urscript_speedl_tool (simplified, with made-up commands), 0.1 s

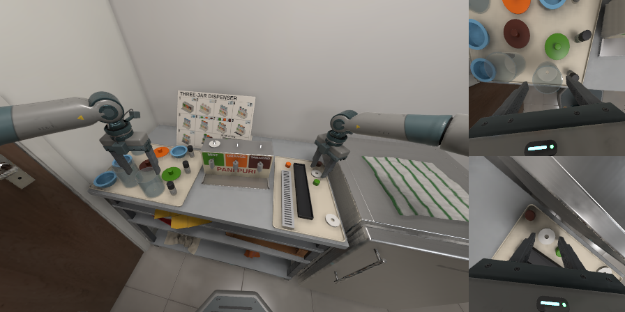R 398 546 502, 0 100 0, 32 0 -95, 60. L -353 450 411, 0 100 0, 100 0 1, 100. Base. Head 2 42. Camera 582, 0 67 74, 100 0 0

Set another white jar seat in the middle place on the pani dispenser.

right: speedl(in_tool([-0.001, 0.000, 0.049, 0.00, 0.00, 0.00]), a=5)
right: rq_move(135)
left: speedl(in_tool([0.000, 0.000, 0.000, 0.00, 0.00, 0.00]), a=5)
left: rq_move(56)
set_base([0.000, 0.000, 0.00])
set_head([0.00, 0.00])
